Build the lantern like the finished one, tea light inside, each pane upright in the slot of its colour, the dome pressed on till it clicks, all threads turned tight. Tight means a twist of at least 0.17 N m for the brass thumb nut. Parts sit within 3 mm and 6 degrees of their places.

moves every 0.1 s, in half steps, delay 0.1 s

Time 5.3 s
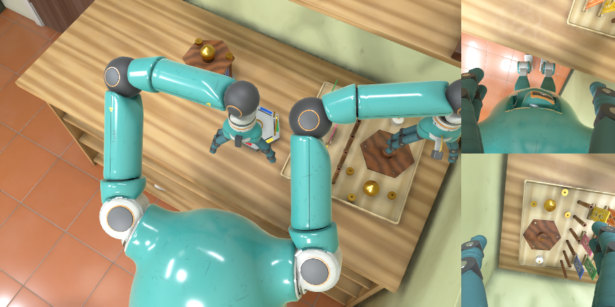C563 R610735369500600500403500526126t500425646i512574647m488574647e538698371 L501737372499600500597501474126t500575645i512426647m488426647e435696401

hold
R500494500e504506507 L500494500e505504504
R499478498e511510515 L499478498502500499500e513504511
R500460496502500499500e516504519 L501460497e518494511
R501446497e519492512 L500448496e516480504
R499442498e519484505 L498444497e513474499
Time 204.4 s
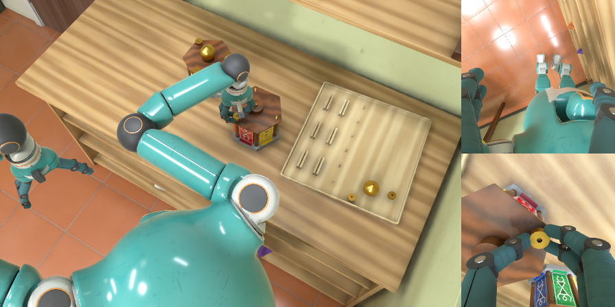C563 R498776423500600501400500497013t500484646i512515646m488514646e438720377 L396719344500600499588501547126t500575645i512426647m488426647e337685305

R495500496498608501500
R495500496498608501500t500515494i500491497m500490496e499502498
R495500499498606501500
R495500499500606500500
R495500499500606500500
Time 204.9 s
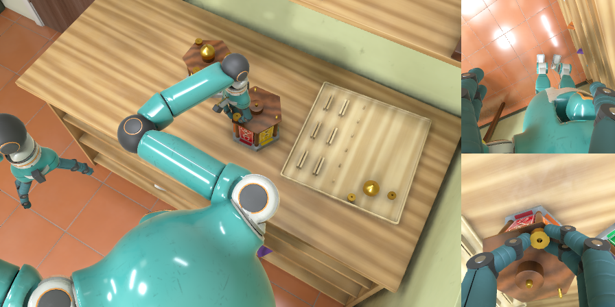C563 R498776423501600500452500588013t500484646i512515646m488514646e438722377 L396719344500600499588501547126t500575645i512426647m488426647e337685305

R493500500500608500500e500502500
R494500501500606500500
R494500501501608502500
R495500503501608502500
R495500503500598500500e504500502
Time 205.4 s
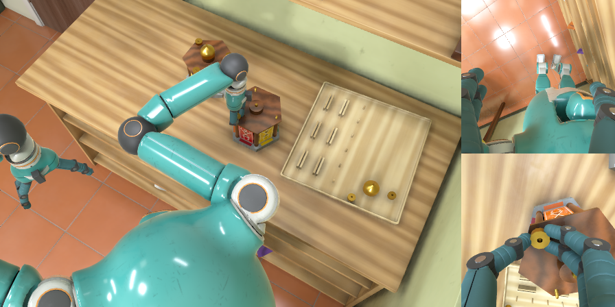C563 R497776423500600499540501592013t500485645i512515646m488514646e438724378 L396719344500600499588501547126t500575645i512426647m488426647e337686305

R498500504500562500500
R498500504500524500500
hold
hold
Rt500511496i500493498m500492497
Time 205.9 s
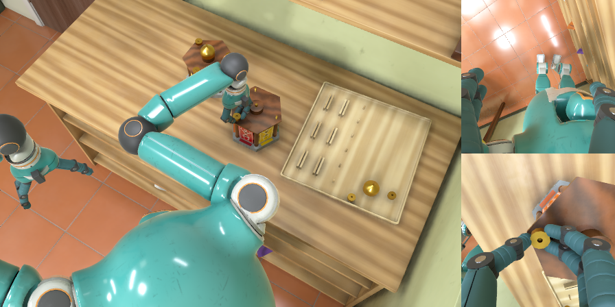C563 R497776423500600499572501570013t500485645i512516646m488514646e438724378 L396719344500600499588501547126t500575645i512426647m488426647e337686305

Rt500504499i500497499m500497499
Rt500499500i500501500m500501500
Rt500498500i500502500m500502500
Rt500497500i500503500m500503500
R498500501t500496500i500504500m500504500
hold
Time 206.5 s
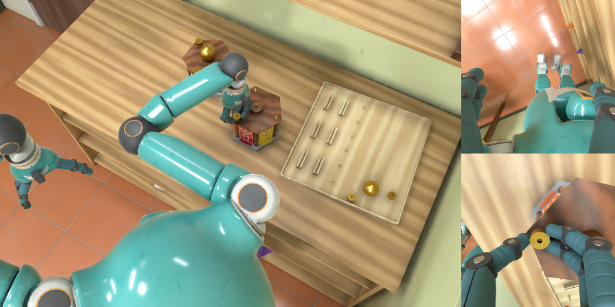C563 R497776423500600499571501570019t500481646i512518646m488518647e438724378 L396719344500600499588501547126t500575645i512426647m488426647e337686305

Ri500501500m500503500
Rm500501500
Rm500501500
Rt500499500
Ri500501501
R502498499500492500500
R502498499500450500500
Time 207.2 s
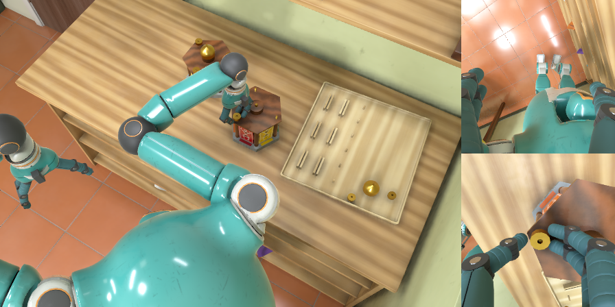C563 R497776423500600499569501572026t500478646i512521647m488521647e438724378 L396719344500600499588501547126t500575645i512426647m488426647e337686305

R502498499501406502500
R500498500501384502500e499490498
R500500500500382500500
R502500499502380499500
R502502499500380500500e500492500
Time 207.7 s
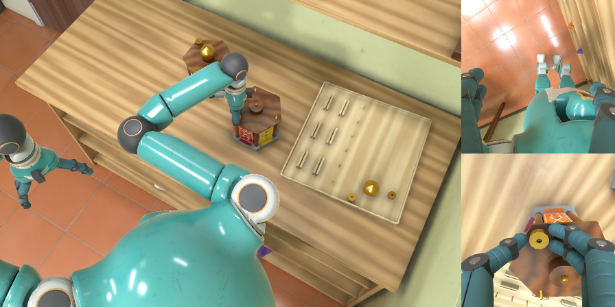C563 R497776423500600500465500594026t500478646i512521647m488521647e438723377 L396719344500600499588501547126t500575645i512426647m488426647e337686305

R503500501500380500500
R503500501500382500500
R501498502500382500500e500488500
R501498502501380502500
R500500500501380502500
